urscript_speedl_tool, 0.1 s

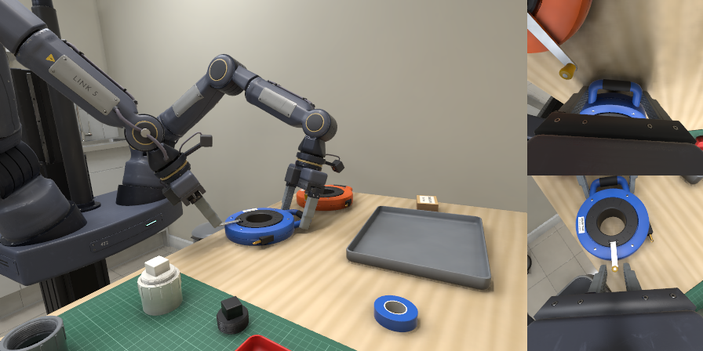R -123 222 612, 47 86 19, 36 0 -93, 30. L 57 257 684, -32 94 -13, 37 0 -93, 95. Camera 277, -1 22 98, 100 6 0

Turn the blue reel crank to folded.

speedl(in_tool([0.000, 0.000, 0.000, 0.00, 0.00, 0.00]), a=5) # right
rq_move(232) # right
speedl(in_tool([0.000, 0.000, 0.000, 0.00, 0.00, 0.00]), a=5) # left
rq_move(58) # left
